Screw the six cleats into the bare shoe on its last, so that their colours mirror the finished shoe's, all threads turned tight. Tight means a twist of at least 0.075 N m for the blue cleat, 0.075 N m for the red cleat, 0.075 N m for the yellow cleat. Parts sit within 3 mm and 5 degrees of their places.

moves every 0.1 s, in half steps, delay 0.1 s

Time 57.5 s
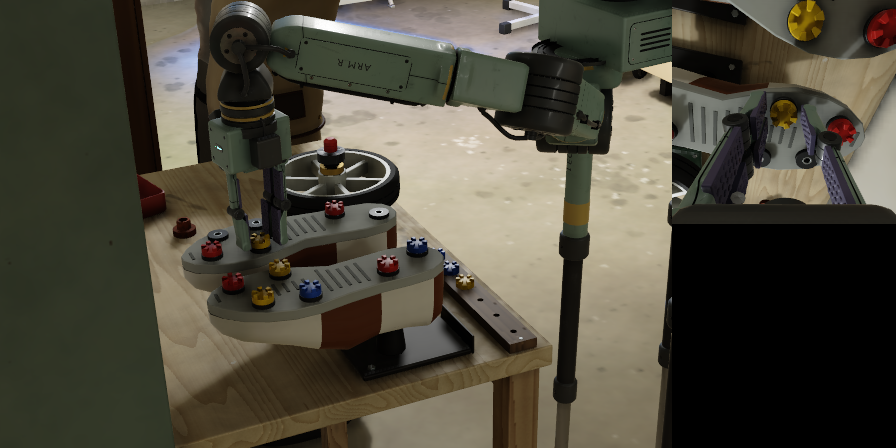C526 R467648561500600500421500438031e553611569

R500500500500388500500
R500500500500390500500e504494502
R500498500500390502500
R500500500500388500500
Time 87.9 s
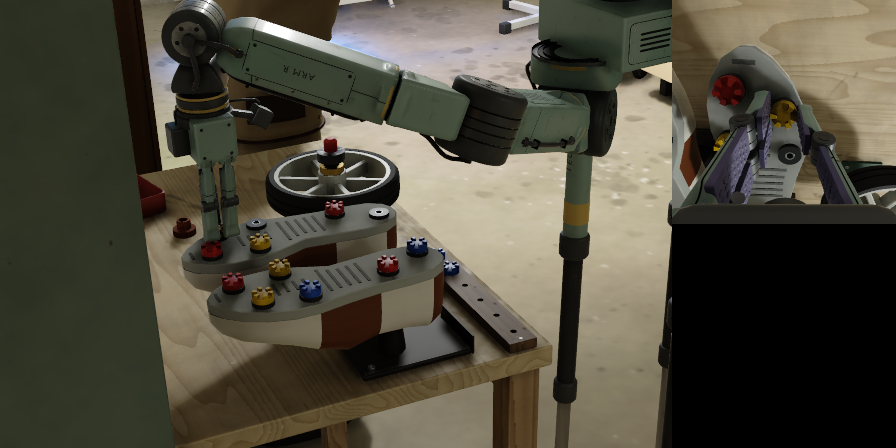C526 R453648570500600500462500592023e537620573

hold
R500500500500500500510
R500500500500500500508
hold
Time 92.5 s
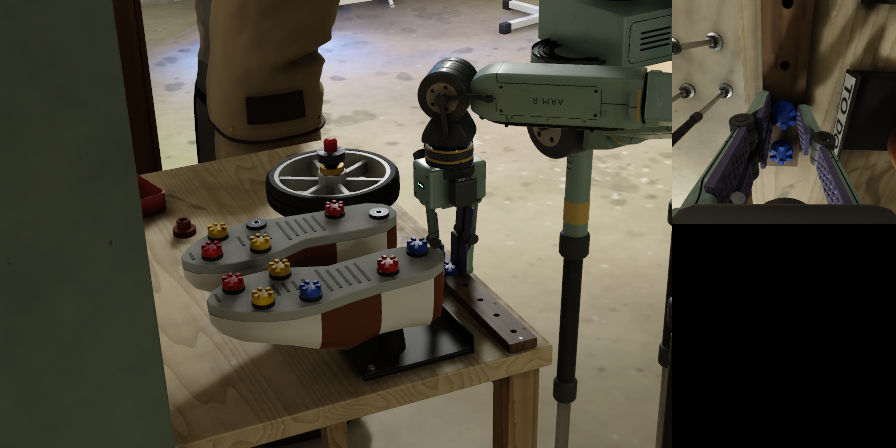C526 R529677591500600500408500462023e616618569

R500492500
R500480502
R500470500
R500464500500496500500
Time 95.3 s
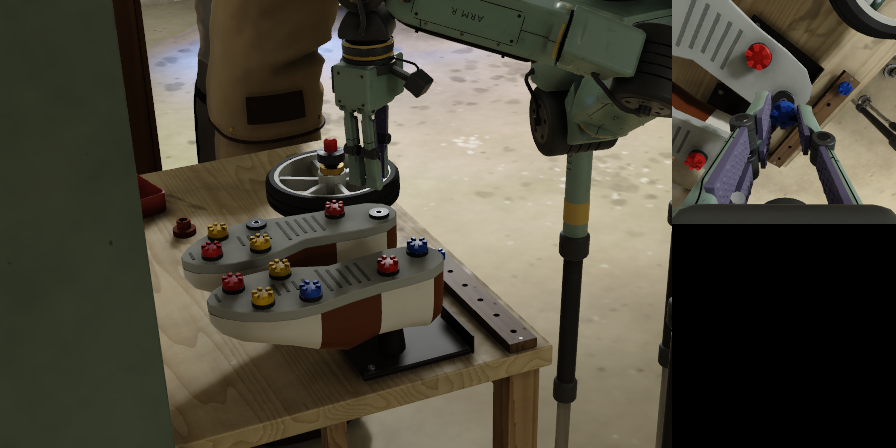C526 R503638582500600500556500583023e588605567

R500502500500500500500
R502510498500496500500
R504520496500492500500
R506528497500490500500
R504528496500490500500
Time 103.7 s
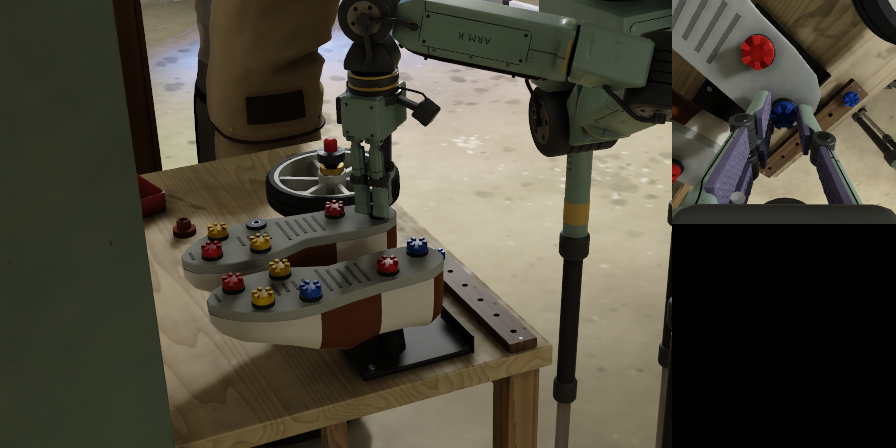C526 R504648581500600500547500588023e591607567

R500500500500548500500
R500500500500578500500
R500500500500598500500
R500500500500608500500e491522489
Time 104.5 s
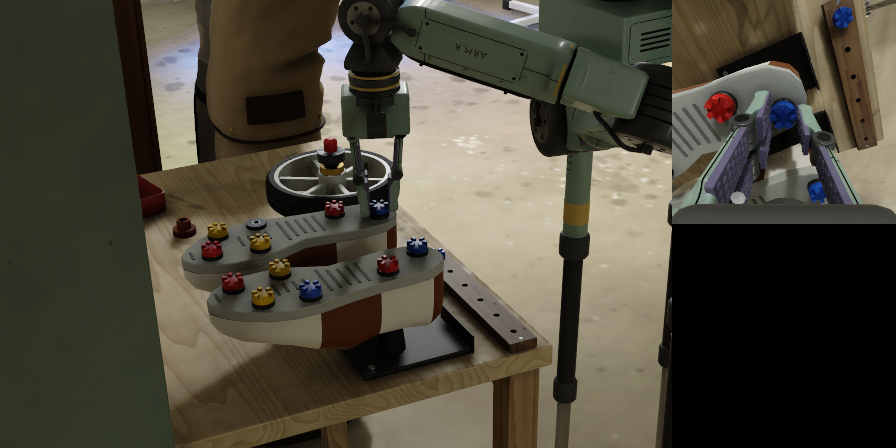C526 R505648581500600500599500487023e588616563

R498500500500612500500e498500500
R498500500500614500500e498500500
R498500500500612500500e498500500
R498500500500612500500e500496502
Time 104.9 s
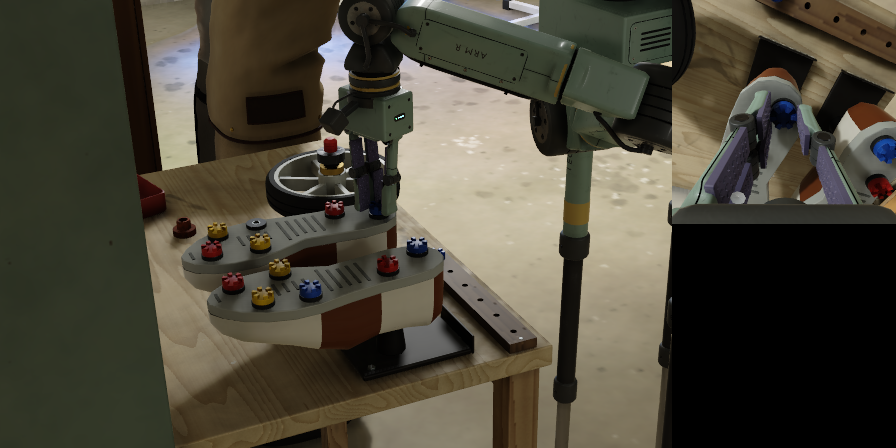C526 R505648581500600500559500419023e588616562

R498500500500614500500e498502500
R498500502500612500500e500500500
R498500502500612500500e500500500
R498500502500612500500e496500500
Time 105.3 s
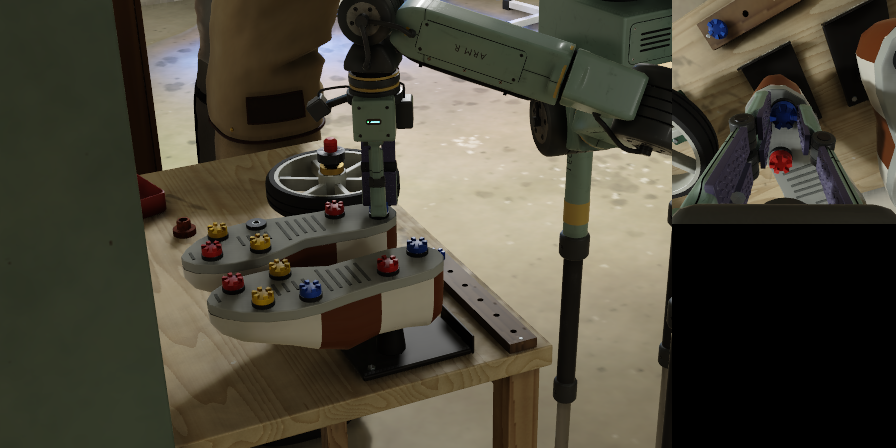C526 R505648580500600500482500402023e588616562

R498500502500614500500e500498500
R498500502500612500500e500502498
R500500502500614500500e502498500
R500500504500612500500e502500500
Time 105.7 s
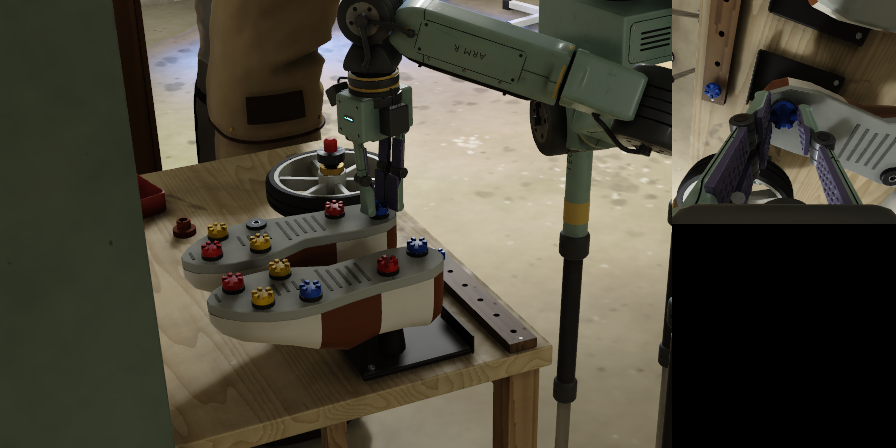C526 R505648580500600500416500446023e588616562

R500500504500612500500e500502500
R500500504500614500500e502496502
R500500502502612500500e500500500
R500500502502610500500e500500500
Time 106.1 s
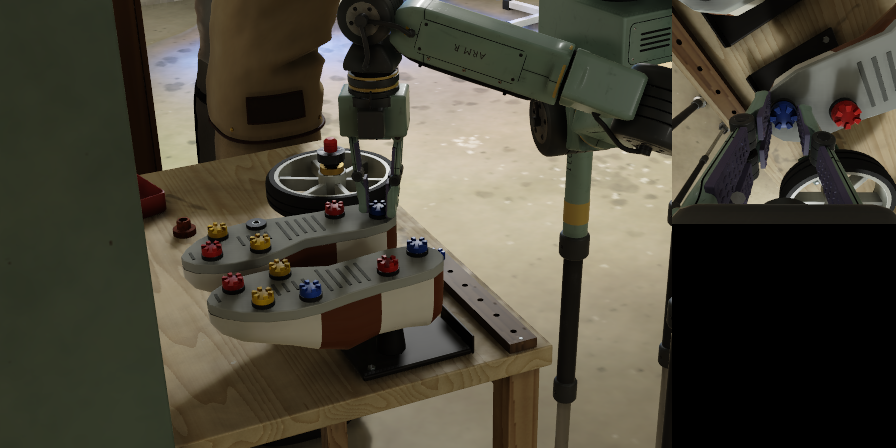C526 R504648580500600499403500525023e588616562

R502500502500614500500e500502500
R502500502500614500500e498502500
R502500502500612500500e496506498
R502500502500604500500e498504498
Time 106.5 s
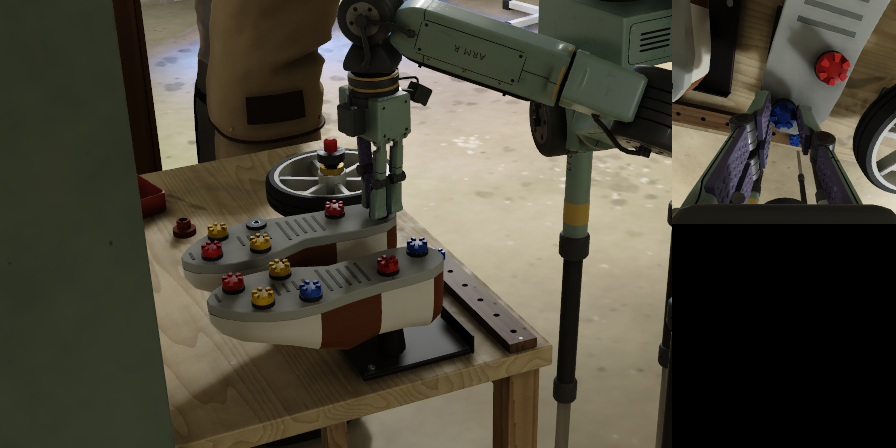C526 R504648581500600500460500592023e588617562

R502500502500594500500
R502500500500566498510
R502500500500528498508
R500500500500486500500e506488505
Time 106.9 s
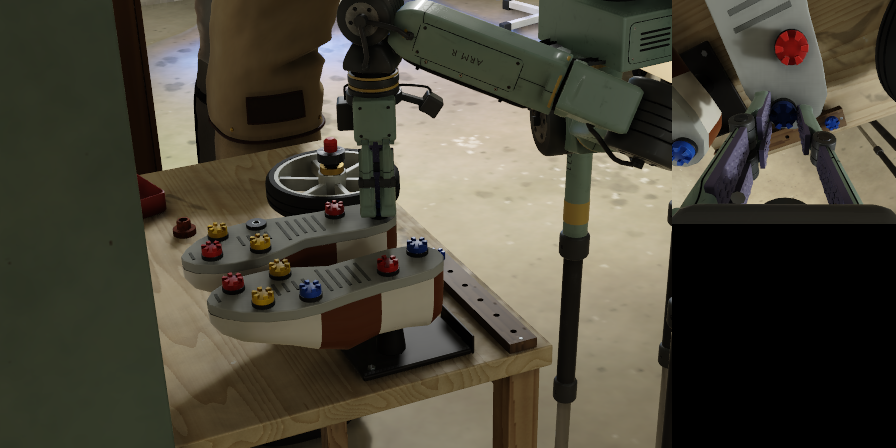C526 R504648581500600500506500600026e586619561

R500500500500450500500
R500500500500422500500
R500500500500402500500
R500500500500390500500e519446526
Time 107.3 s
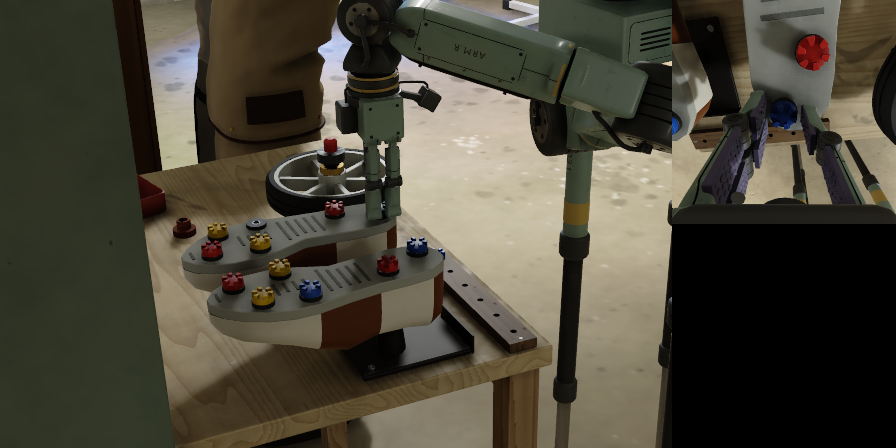C526 R504648581500600500466500594031e588615563

R500500500500388500500e514466518
R500498500500396502500e509484509
R500500500500408502500e502504498
R500500500500432500488e498506496
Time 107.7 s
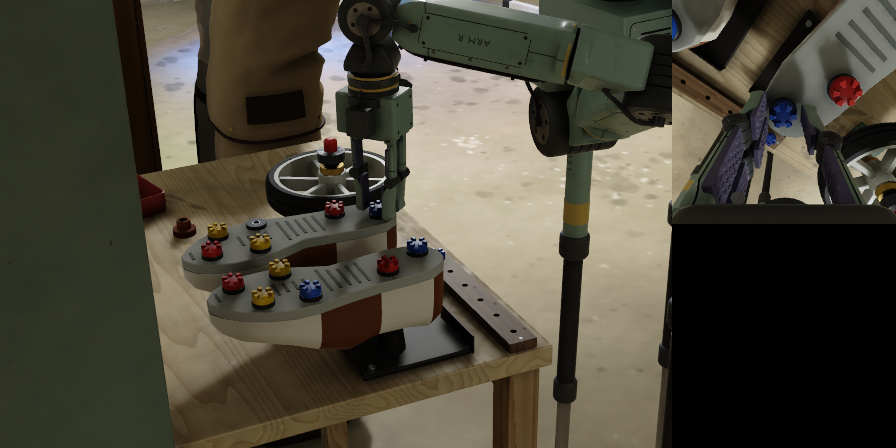C526 R504648581500600500410500544031e591608566

R500500500500462500500
R500500500500486500500
R500500500
hold
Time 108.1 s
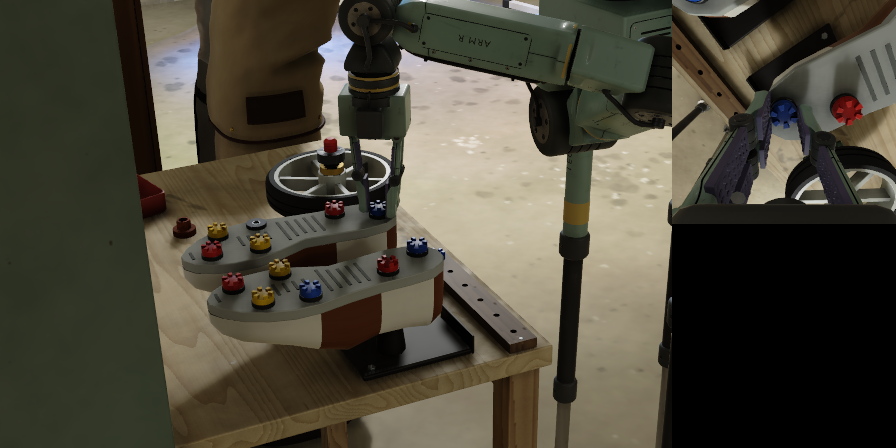C526 R505648581500600500402500520023e591608566

R500500500500500500494
hold
hold
hold
R500500500500530500500
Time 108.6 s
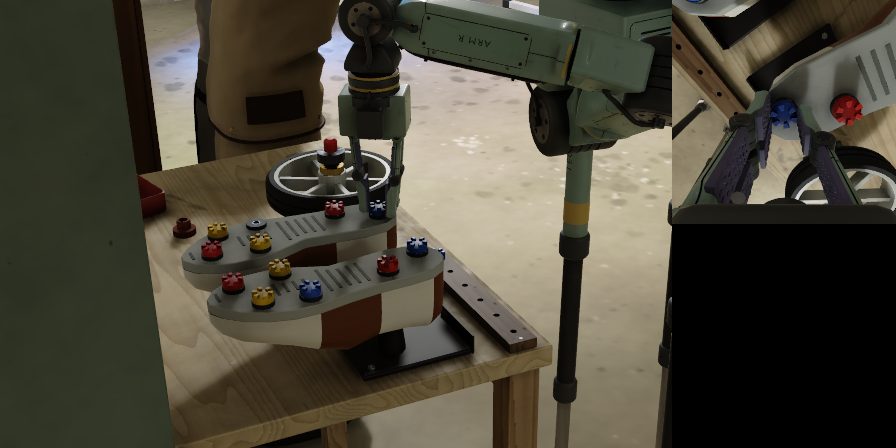C526 R505648581500600500402500520023e591608566

R500500500500562500500
R500500500500586500500
R500500500500598500500e484540482
R500500500500592500500e494510495
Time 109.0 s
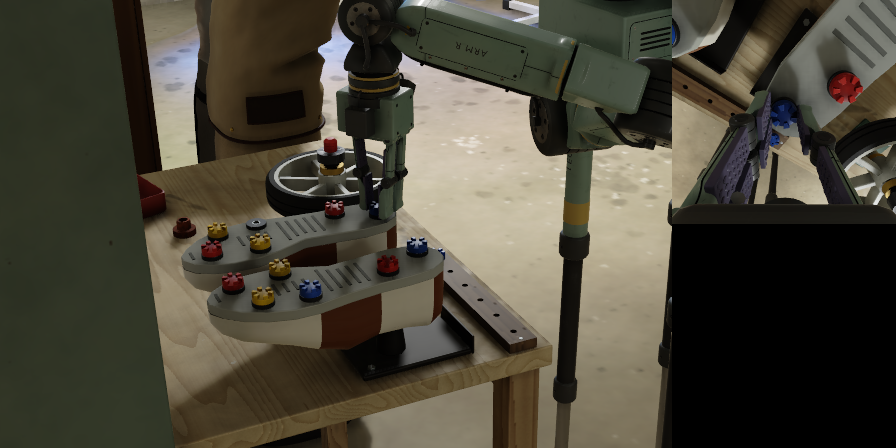C526 R505648581500600500422500562023e589614563

R500500500500582500500
R500500500500568500500e492512495
R498500500500558500500
R500500500500546500500e498500500
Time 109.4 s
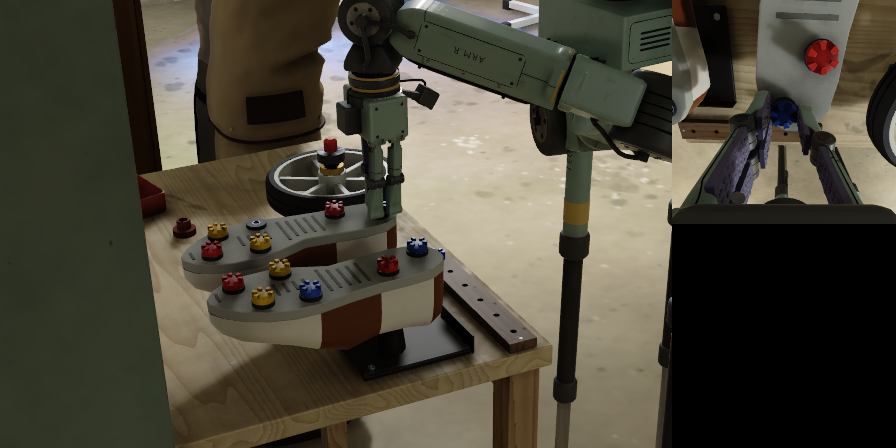C526 R505648581500600500467500594023e588617562

R500500500500532500500e507484507
R500500500500520500500
hold
hold
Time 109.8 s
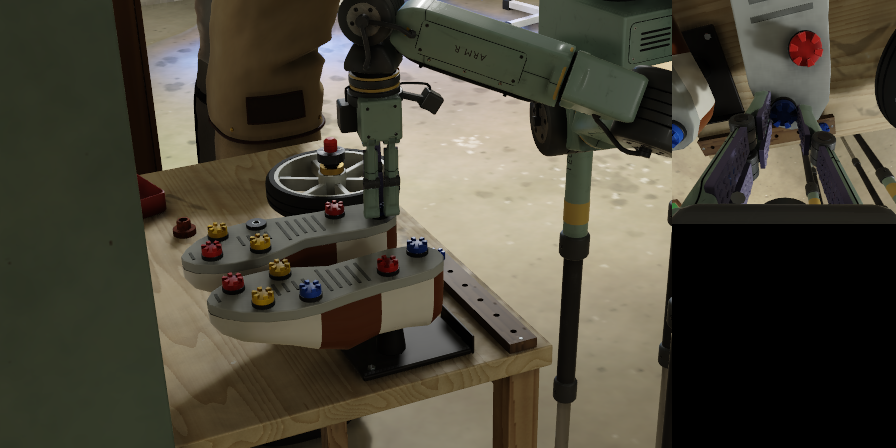C526 R505648581500600500486500599023e588617562

R498500500500500500510
R498500500500500500508
hold
hold
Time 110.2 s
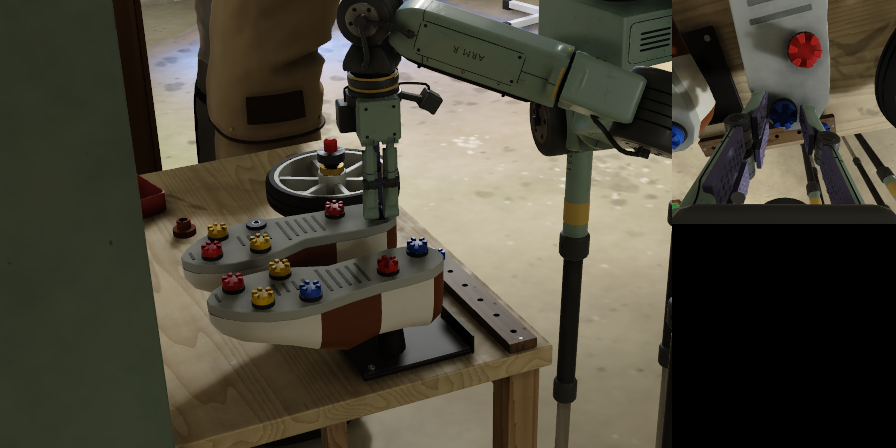C526 R504648581500600500486500599031e588616562

R502496500500498500505
R502480502500480500500
R507462507500458500500e512456519
R525456527500432500500
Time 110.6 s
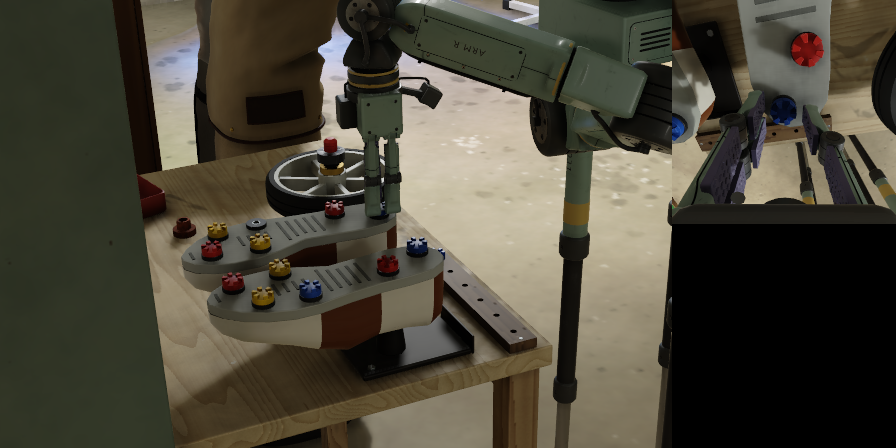C526 R505645581500600500477500597036e588615563

R549466550500412500500e544464523
R567488570500404500500e549496509
R574512576500402500500e552512504
R565546567502400500500e556516504
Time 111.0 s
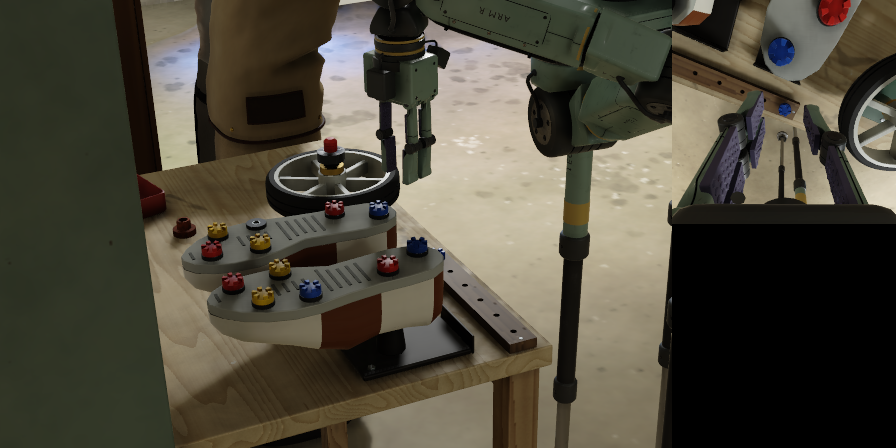C526 R515640592500600499424500565036e596608567

R551578550502400498500e547528497
R531596529502402498500e538520500
R514598516502404500500e533504508
R507586507502420500500e518514500
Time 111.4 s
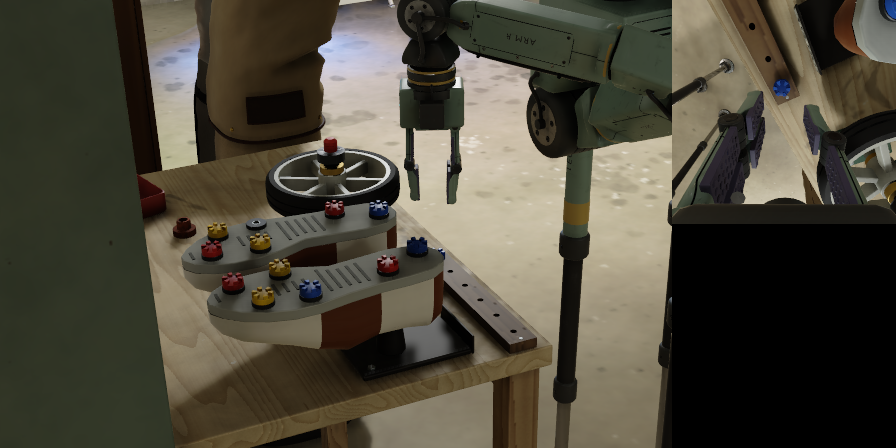C526 R524656601500600499400500499036e606612568

R504570502502442500500e505526490
R500552500502470500500
R500538502
R500520502
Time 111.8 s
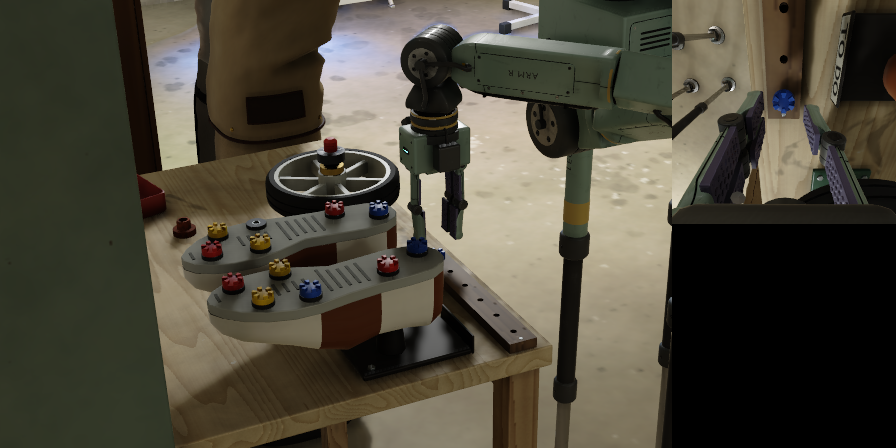C526 R525670602500600500407500464036e608615567

hold
hold
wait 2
R500510500
R500520500498498500500
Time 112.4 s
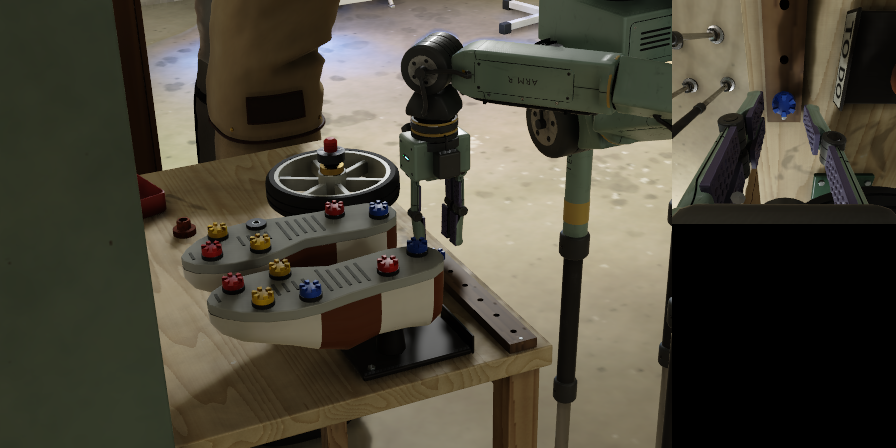C526 R525672602500600501406500465036e608616566

R500524500
R500520498500500500496
R500514500
R500510500500500500483
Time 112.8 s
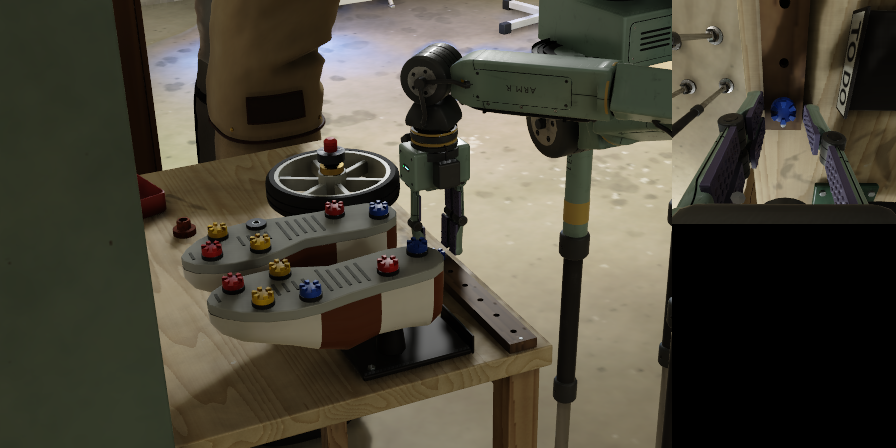C526 R525676602500600500407500464036e608617566

R500506500500496500500
R500502500500494500500
hold
hold
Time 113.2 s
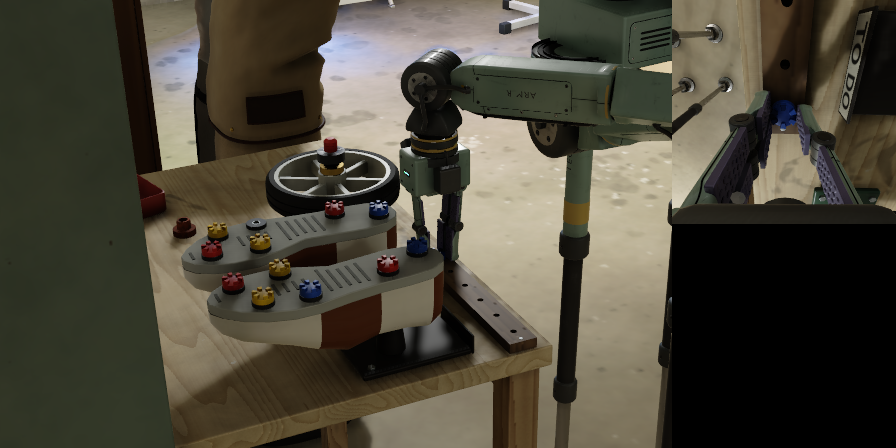C526 R525677602500600500408500462023e608617566

R500486500500500500494
R500470498
R500454498
R500442500500496500500
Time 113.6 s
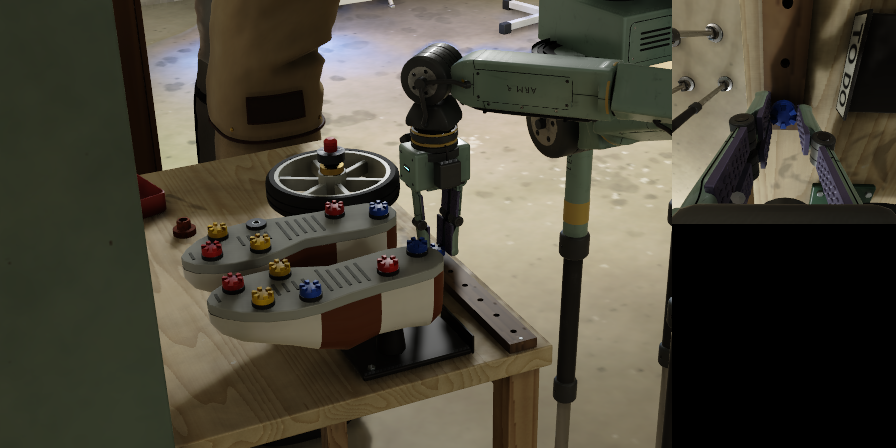C526 R525673602500600500408500462023e608615567

R500428502500478500500e500470514
R500418502500456500500e491484505
R496414498500430500500e480492498
R488414495500408500500e470488497
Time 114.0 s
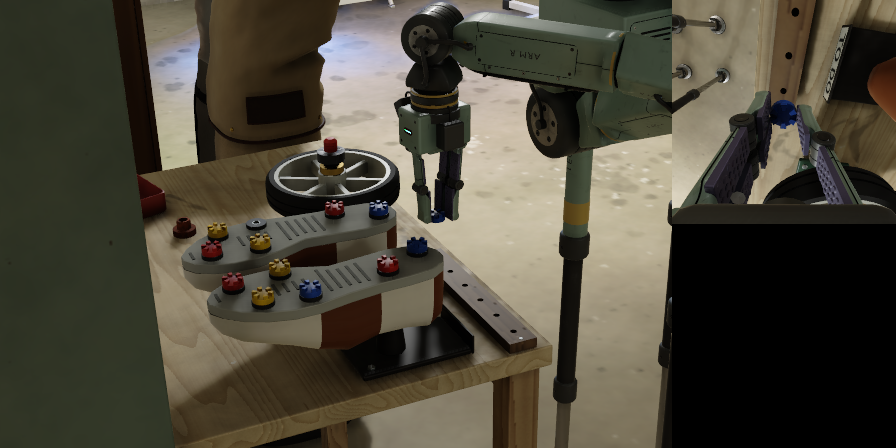C526 R525660602499600500415499447023e608612568

R475416491500398498500e456482495
R461424488500396498500e441486492
R442444478500394500500e434486493
R427464472500392500500e434478501
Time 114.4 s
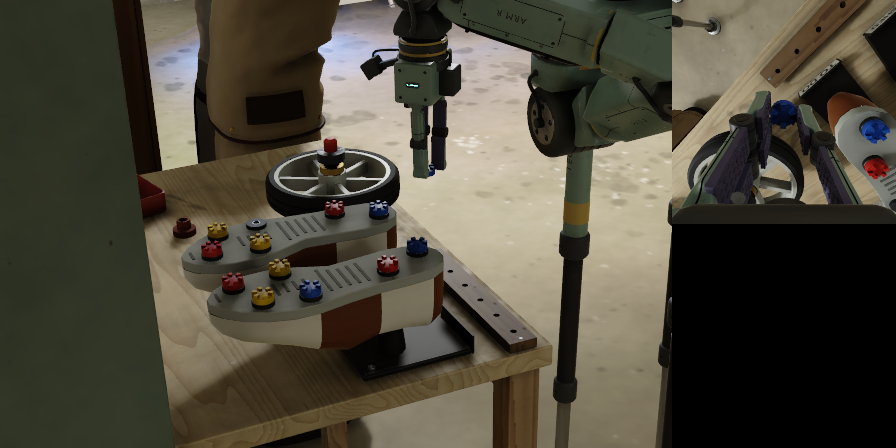C526 R520642600500600500468500405023e600609567

R419484469500394500500e432482501
R413496468498394500500e437474509
R411502466498394502500e435482507
R413502466498394502500e429496502
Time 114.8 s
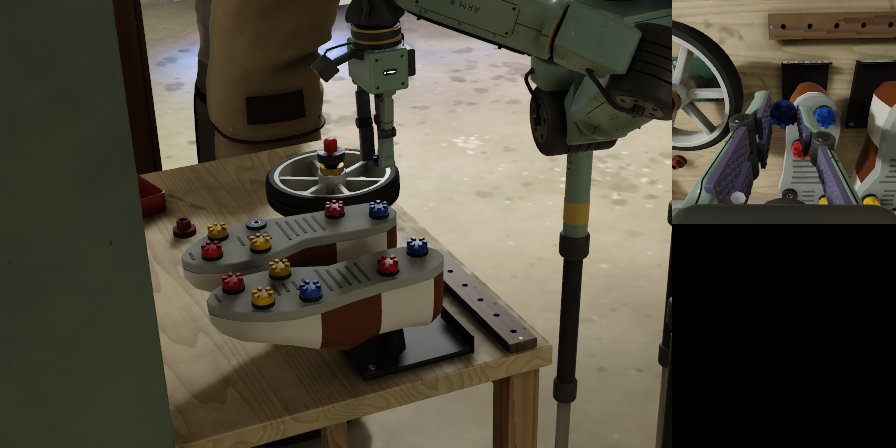C526 R504637594501600501542500409023e585604568

R411502466498392502500e427500504
R413504468498396502500e427504506
R415504469498394502500e430498513
R419504469498392502500e432500513
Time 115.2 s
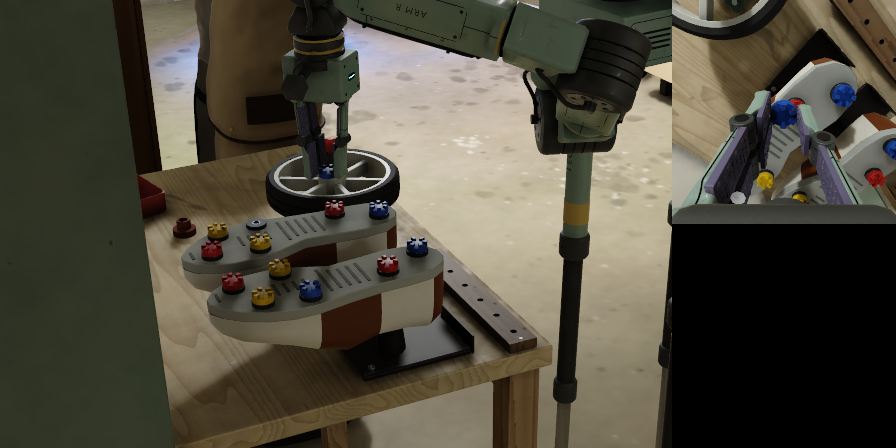C526 R486637587501600500593499463023e570604569

R427502472498394502500e438502515
R436504477500396502500e448496519
R446504480498394502500e454504513
R456502483498396502500e459504512
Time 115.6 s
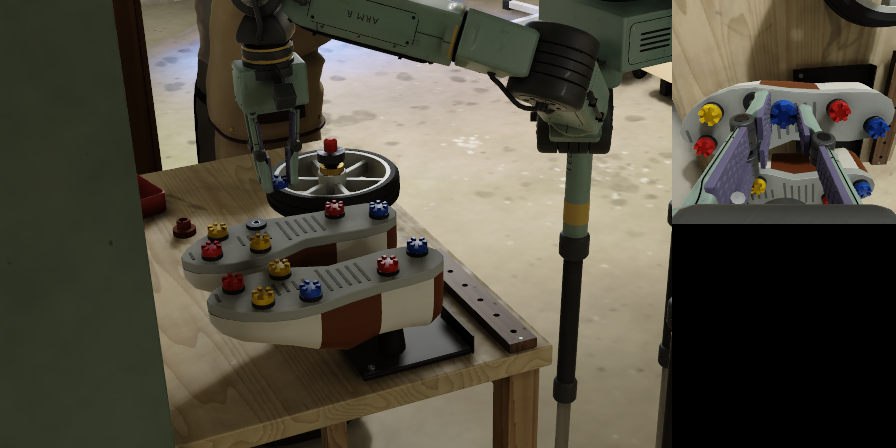C526 R471638582500600501593499537023e557603572

R465502486500416500500
R475502489500440500500
R487500495498466502500
hold
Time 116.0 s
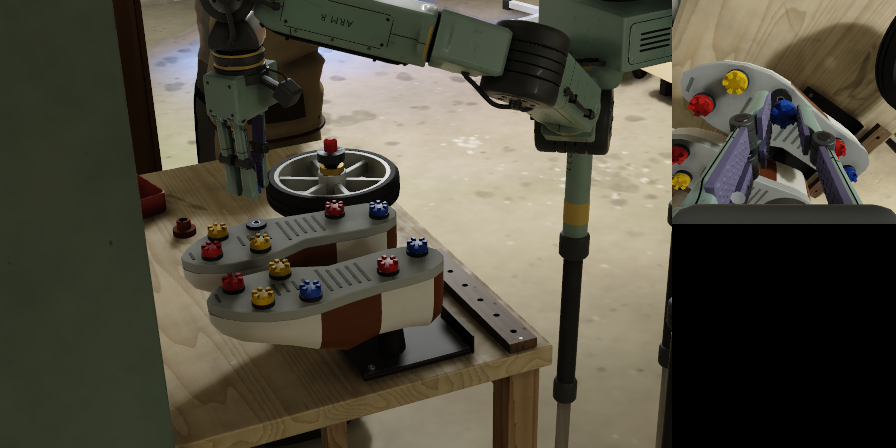C526 R464638578500600501554499584023e550603575

R500500500
hold
R500502500
R502510498502494498500
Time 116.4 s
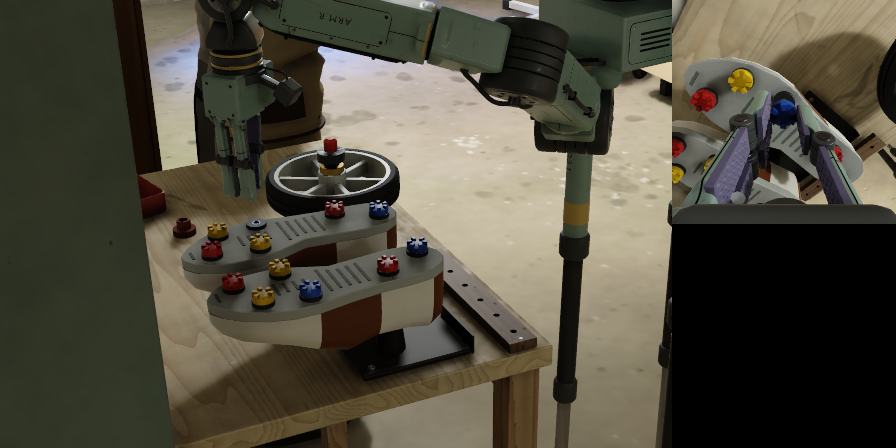C526 R463638578500600499549501587023e550603575

R506522497502488498500
R509530495500484500500
R508530497500484500500
R506526497500488500500
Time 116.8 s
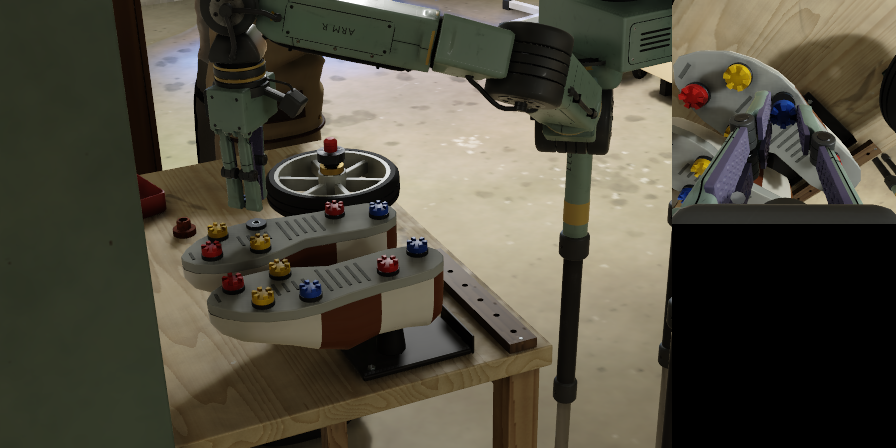C526 R464642578500600500542500591023e551604574

R502522498500494500500
R500514500
R500510500
R500508500
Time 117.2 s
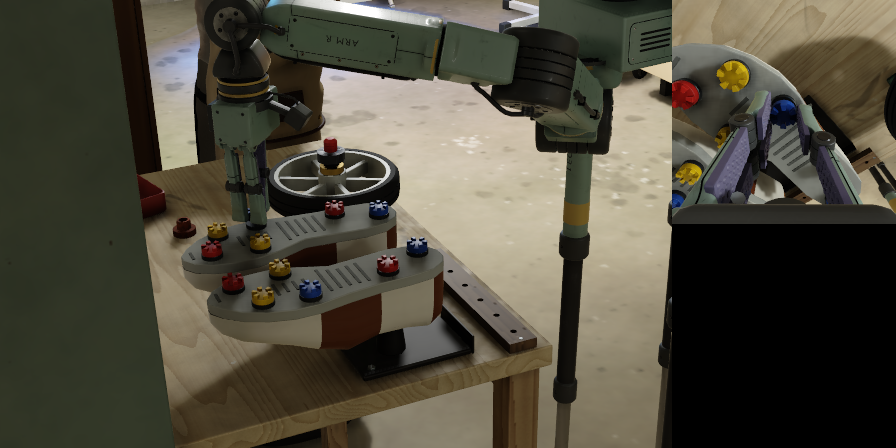C526 R465646577500600500538500593023e553605572

R500506500
R500504500
R500502500
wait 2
R500502500500530500500
